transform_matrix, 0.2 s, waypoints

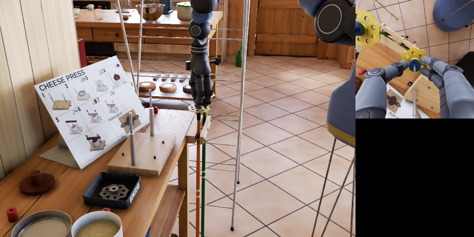R 375 -575 134, 0 0 -100, 16 99 0, 30, tips 0 -27 177, 15 25 178, -15 26 178. Base. Camera 1031 536 630, -42 -82 -40, -89 46 -1
matrix: -0.987 0.163 -0.003 0.375 0.163 0.987 -0.001 -0.575 0.003 -0.002 -1.000 0.134; gripper: 0.030; thumb: 0.000 -0.027 0.177; index: 0.015 0.025 0.178; middle: -0.015 0.026 0.178
base: 0.000 0.000 0.000

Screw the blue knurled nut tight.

matrix: -0.963 -0.269 -0.001 0.375 -0.269 0.963 0.007 -0.575 -0.001 0.007 -1.000 0.134; thumb: 0.000 -0.027 0.176; middle: -0.015 0.025 0.178
